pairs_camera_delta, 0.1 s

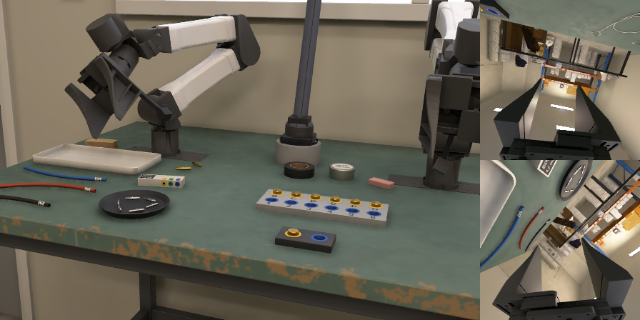R -249 -67 967, -19 65 -73, 72 -41 -55, 75. L 303 1 716, -37 52 -76, 92 14 -35, 64. Camera 309, 2 -96 -27

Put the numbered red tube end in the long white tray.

R: position x=-3 y=+5 z=-4 rotation rx=+1.9 ry=+2.5 rz=-4.1 | L: position x=-15 y=-1 z=+6 rotation rx=+0.8 ry=+1.3 rz=+0.2 grip=-42
